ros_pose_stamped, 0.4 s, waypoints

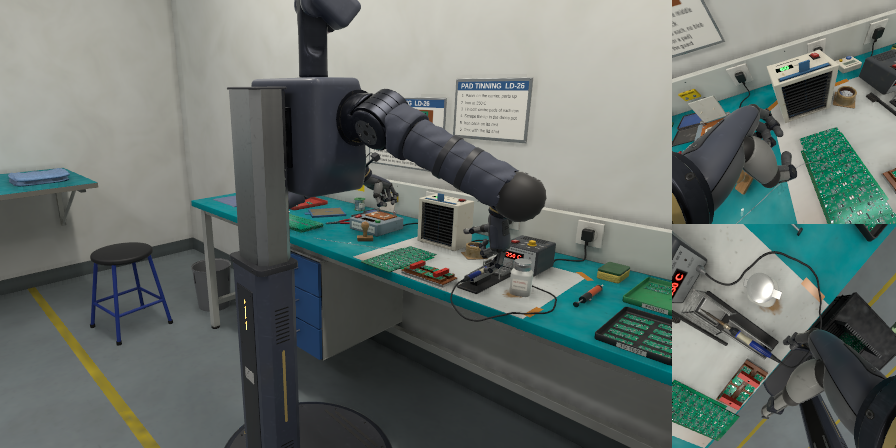R 427 -246 138, -3 78 -63, 9 -62 -78, 96, tips 15 -12 123, 24 105 124, 6 106 125, -10 40 66, -22 39 60. L 513 198 160, 4 -42 -91, -99 -10 0, 14, tips 17 -26 106, 17 -68 107, 6 -43 75, -10 -40 66, -21 -39 60. Base. Camera -665 -1005 579, 59 76 -28, 79 -62 -1
right_pose: {position: {x: 0.4269, y: -0.2465, z: 0.1380}, orientation: {x: -0.901, y: -0.047, z: -0.004, w: 0.431}}
right_gripper: {position: 0.0960}
right_thumb: {thumb_x: 0.0151, thumb_y: -0.0123, thumb_z: 0.1230}
right_index: {index_x: 0.0241, index_y: 0.1054, index_z: 0.1244}
right_middle: {middle_x: 0.0062, middle_y: 0.1063, middle_z: 0.1253}
right_ring: {ring_x: -0.0097, ring_y: 0.0405, ring_z: 0.0661}
right_little: {little_x: -0.0216, little_y: 0.0392, little_z: 0.0597}
left_pose: {position: {x: 0.5135, y: 0.1982, z: 0.1604}, orientation: {x: 0.724, y: -0.654, z: 0.160, w: 0.147}}
left_gripper: {position: 0.0144}
left_thumb: {thumb_x: 0.0171, thumb_y: -0.0262, thumb_z: 0.1061}
left_index: {index_x: 0.0172, index_y: -0.0678, index_z: 0.1075}
left_middle: {middle_x: 0.0064, middle_y: -0.0435, middle_z: 0.0746}
left_ring: {ring_x: -0.0097, ring_y: -0.0402, ring_z: 0.0659}
left_little: {little_x: -0.0213, little_y: -0.0390, little_z: 0.0601}
base: {forward: 0.0000, left: 0.0000, turn_left: 0.000}

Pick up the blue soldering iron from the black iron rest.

right_pose: {position: {x: 0.4254, y: -0.2480, z: 0.1410}, orientation: {x: -0.906, y: -0.038, z: 0.011, w: 0.422}}
right_thumb: {thumb_x: 0.0149, thumb_y: -0.0120, thumb_z: 0.1231}
right_middle: {middle_x: 0.0059, middle_y: 0.1063, middle_z: 0.1253}
right_ring: {ring_x: -0.0096, ring_y: 0.0405, ring_z: 0.0662}
right_little: {little_x: -0.0214, little_y: 0.0392, little_z: 0.0595}
left_pose: {position: {x: 0.5135, y: 0.1981, z: 0.1601}, orientation: {x: 0.724, y: -0.654, z: 0.160, w: 0.147}}
left_thumb: {thumb_x: 0.0177, thumb_y: -0.0261, thumb_z: 0.1067}
left_index: {index_x: 0.0170, index_y: -0.0678, index_z: 0.1074}
left_middle: {middle_x: 0.0064, middle_y: -0.0435, middle_z: 0.0747}
left_ring: {ring_x: -0.0097, ring_y: -0.0403, ring_z: 0.0657}
left_little: {little_x: -0.0211, little_y: -0.0391, little_z: 0.0602}
